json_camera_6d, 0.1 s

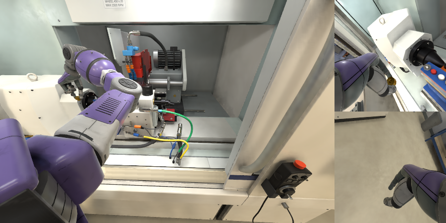R 329 838 193, -32 93 15, 90 25 34, 13, tips 14 27 125, 15 67 125, 6 43 74, -10 40 66. L -459 -77 574, -1 86 51, 98 11 -17, 11, tips 14 -29 124, 15 -65 125, 7 -45 62, -10 -43 56. Base. Head 37 31. Camera 1455, 0 -85 -52
{"right": {"position": [0.329, 0.838, 0.193], "rotation": [-0.283, -0.250, 0.926, 0.904, 0.252, 0.344], "gripper": 0.013, "thumb": [0.014, 0.027, 0.125], "index": [0.015, 0.067, 0.125], "middle": [0.006, 0.043, 0.074], "ring": [-0.010, 0.040, 0.066]}, "left": {"position": [-0.459, -0.077, 0.574], "rotation": [0.198, -0.500, 0.843, 0.980, 0.106, -0.167], "gripper": 0.011, "thumb": [0.014, -0.029, 0.124], "index": [0.015, -0.065, 0.125], "middle": [0.007, -0.045, 0.062], "ring": [-0.010, -0.043, 0.056]}, "base": [0.000, 0.000, 0.000], "head": [0.649, 0.549]}

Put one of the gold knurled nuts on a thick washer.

{"right": {"position": [0.329, 0.838, 0.193], "rotation": [-0.283, -0.250, 0.926, 0.904, 0.252, 0.344], "gripper": 0.013, "thumb": [0.015, 0.028, 0.124], "index": [0.015, 0.066, 0.125], "middle": [0.006, 0.043, 0.074], "ring": [-0.010, 0.040, 0.066]}, "left": {"position": [-0.455, -0.083, 0.580], "rotation": [0.206, -0.507, 0.837, 0.978, 0.106, -0.177], "gripper": 0.000, "thumb": [0.015, -0.042, 0.120], "index": [0.017, -0.053, 0.121], "middle": [0.007, -0.045, 0.062], "ring": [-0.010, -0.043, 0.056]}, "base": [0.000, 0.000, 0.000], "head": [0.649, 0.549]}
